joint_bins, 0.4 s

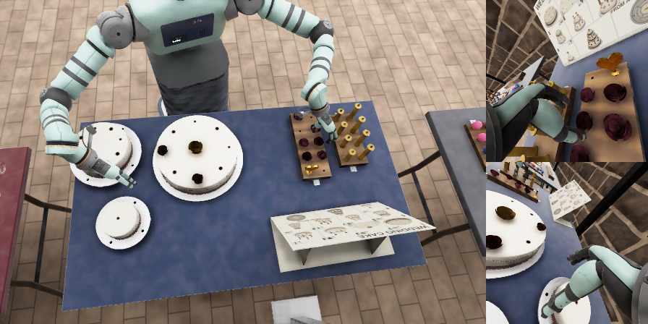R joints 42 65 2 94 118 -103 18, 550 -363 194, -7 11 -99, 81 59 1, 81, tips 13 -10 103, 18 89 104, 3 90 105. L joints 53 67 -37 100 69 -97 100, 602 358 92, 0 0 -100, -86 -51 0, 54, tips 13 -6 105, 18 -72 106, 3 -73 106. Torso joints 151. Base. Camera 991 -172 1117, -35 19 -92, 37 93 5

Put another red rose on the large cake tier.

128 128 128 128 128 128 128 255 128 128 128 128 128 128 128 128 128 118 119 123 119 107 146 124 134 128 123 128 128 133 128 128 133 128 128 128 128 128
